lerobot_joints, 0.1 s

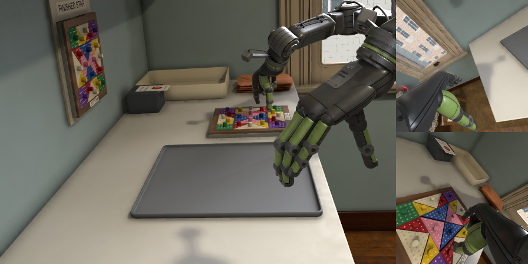R joints 100 83 -105 118 54 -99 111, 387 -481 824, 0 0 -100, 21 -98 0, 39, tips 15 10 125, 15 84 125, 7 43 74, -10 40 66, -21 39 60. L joints 69 58 -37 108 65 -97 35, 498 316 971, 0 0 -100, -100 0 0, 96, tips 15 12 123, 21 -106 124, 4 -106 125, -13 -107 122, -28 -104 102. Torso joints 283. Base. Camera 709 846 1223, -8 -94 -33, -99 11 -8
{"right_j1.pos": 100.0, "right_j2.pos": 83.0, "right_j3.pos": -105.0, "right_j4.pos": 117.9, "right_j5.pos": 54.3, "right_j6.pos": -99.2, "right_j7.pos": 111.1, "right_grip.pos": 41, "right_thumb_x.pos": 14.8, "right_thumb_y.pos": 9.8, "right_thumb_z.pos": 124.6, "right_index_x.pos": 15.1, "right_index_y.pos": 84.3, "right_index_z.pos": 125.0, "right_middle_x.pos": 6.5, "right_middle_y.pos": 43.3, "right_middle_z.pos": 73.9, "right_ring_x.pos": -10.0, "right_ring_y.pos": 40.2, "right_ring_z.pos": 66.1, "right_little_x.pos": -21.1, "right_little_y.pos": 39.2, "right_little_z.pos": 59.7, "left_j1.pos": 69.3, "left_j2.pos": 58.4, "left_j3.pos": -37.3, "left_j4.pos": 108.1, "left_j5.pos": 64.7, "left_j6.pos": -97.4, "left_j7.pos": 34.9, "left_grip.pos": 100, "left_thumb_x.pos": 15.0, "left_thumb_y.pos": 12.0, "left_thumb_z.pos": 123.1, "left_index_x.pos": 21.1, "left_index_y.pos": -105.6, "left_index_z.pos": 124.2, "left_middle_x.pos": 4.0, "left_middle_y.pos": -106.2, "left_middle_z.pos": 125.3, "left_ring_x.pos": -12.6, "left_ring_y.pos": -106.9, "left_ring_z.pos": 121.5, "left_little_x.pos": -28.1, "left_little_y.pos": -104.4, "left_little_z.pos": 102.2, "t1.pos": 283.2, "forward.pos": 0.0, "left.pos": 0.0, "turn_left.pos": 0.0}

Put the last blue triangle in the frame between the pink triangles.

{"right_j1.pos": 103.7, "right_j2.pos": 88.1, "right_j3.pos": -100.7, "right_j4.pos": 122.2, "right_j5.pos": 56.6, "right_j6.pos": -104.9, "right_j7.pos": 106.3, "right_grip.pos": 41, "right_thumb_x.pos": 14.8, "right_thumb_y.pos": 9.8, "right_thumb_z.pos": 124.5, "right_index_x.pos": 15.0, "right_index_y.pos": 84.1, "right_index_z.pos": 125.0, "right_middle_x.pos": 6.6, "right_middle_y.pos": 43.6, "right_middle_z.pos": 73.5, "right_ring_x.pos": -10.0, "right_ring_y.pos": 40.3, "right_ring_z.pos": 66.0, "right_little_x.pos": -21.6, "right_little_y.pos": 39.1, "right_little_z.pos": 59.5, "left_j1.pos": 69.3, "left_j2.pos": 58.4, "left_j3.pos": -37.3, "left_j4.pos": 108.1, "left_j5.pos": 64.7, "left_j6.pos": -97.4, "left_j7.pos": 34.9, "left_grip.pos": 100, "left_thumb_x.pos": 15.0, "left_thumb_y.pos": 11.9, "left_thumb_z.pos": 123.1, "left_index_x.pos": 21.1, "left_index_y.pos": -105.6, "left_index_z.pos": 124.2, "left_middle_x.pos": 4.0, "left_middle_y.pos": -106.2, "left_middle_z.pos": 125.3, "left_ring_x.pos": -12.6, "left_ring_y.pos": -106.9, "left_ring_z.pos": 121.5, "left_little_x.pos": -28.2, "left_little_y.pos": -104.4, "left_little_z.pos": 102.2, "t1.pos": 283.2, "forward.pos": 0.0, "left.pos": 0.0, "turn_left.pos": 0.0}
